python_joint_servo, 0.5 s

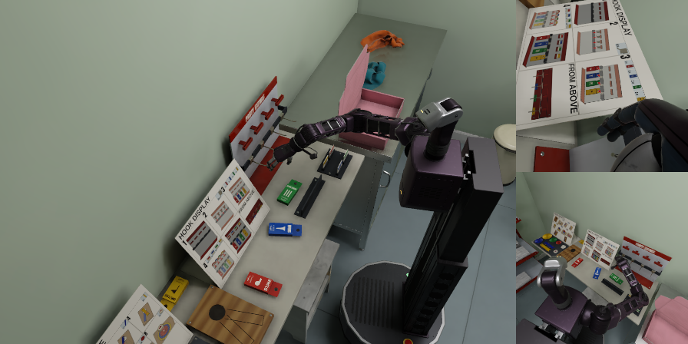R joints 59 39 -54 101 44 -67 10, 595 -116 204, 28 -14 -95, 78 61 14, 71, tips 13 -3 104, 20 79 106, 5 82 105, -8 34 55, -18 33 50. Torso joints 782. Base. Camera 328 1053 1527, 20 -63 -75, -97 -22 -6
arm.servo_j([1.023, 0.676, -0.947, 1.759, 0.762, -1.162, 0.176])
arm.gripper.move(0.071)
arm.move_thumb(0.013, -0.003, 0.104)
arm.move_index(0.020, 0.079, 0.106)
arm.move_middle(0.005, 0.082, 0.105)
arm.move_ring(-0.008, 0.034, 0.055)
arm.move_little(-0.018, 0.033, 0.050)
torso.move(0.782)
base.move(0.000, 0.000, 0.000)

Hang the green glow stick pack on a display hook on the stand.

arm.servo_j([0.873, 0.685, -0.825, 1.842, 0.649, -1.249, 0.731])
arm.gripper.move(0.072)
arm.move_index(0.020, 0.081, 0.105)
